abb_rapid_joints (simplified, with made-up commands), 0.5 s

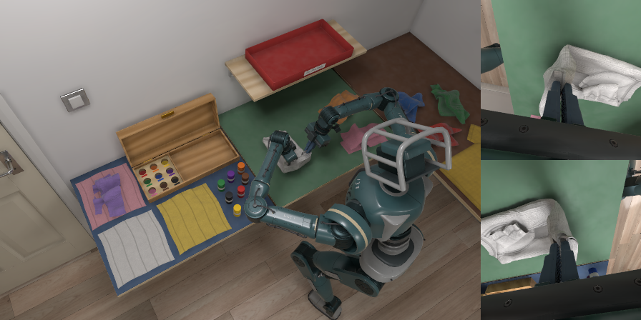R joints 86 40 -81 115 91 -77 -2, 415 -61 114, 8 34 -94, -97 23 0, 4. L joints 82 30 -76 98 97 -85 -36, 441 35 111, -9 -33 -94, 97 -24 -1, 4. Torso joints 261. Base. Camera -69 864 1570, 38 -39 -84, -70 -72 2
T_ROB_R: MoveAbsJ [85.9,39.8,-80.7,114.6,90.8,-77.3,-2.3], v10, fine, tool0;
T_ROB_R: g_MoveTo 3.6;
T_ROB_L: MoveAbsJ [82.2,30.0,-76.2,98.4,96.8,-85.0,-35.9], v10, fine, tool0;
T_ROB_L: g_MoveTo 4.3;
Set_torso [261.1];
Set_base [0.0,0.0,0.0];

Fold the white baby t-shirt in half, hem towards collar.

T_ROB_R: MoveAbsJ [87.2,38.6,-81.6,103.4,93.9,-77.2,-12.3], v150, fine, tool0;
T_ROB_R: g_MoveTo 0.0;
T_ROB_L: MoveAbsJ [83.7,22.9,-76.3,83.5,97.1,-86.7,-43.4], v150, fine, tool0;
T_ROB_L: g_MoveTo 5.9;
Set_torso [256.7];
Set_base [0.0,0.1,0.0];
